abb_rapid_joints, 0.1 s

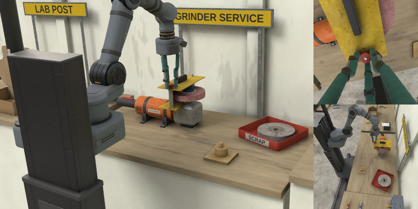R joints -12 20 19 103 -19 68 127, 554 -10 220, 1 0 -100, 45 -89 0, 32. Torso joints 749. Camera -927 -972 753, 77 54 -33, 55 -83 -6
MoveAbsJ [-12.5,19.7,18.6,103.1,-18.7,68.1,127.5], vmax, fine, tool0;
g_MoveTo 31.9;
Set_torso [749.4];

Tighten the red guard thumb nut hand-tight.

MoveAbsJ [-12.6,19.8,18.6,103.1,-18.7,68.1,128.0], vmax, fine, tool0;
g_MoveTo 59.9;
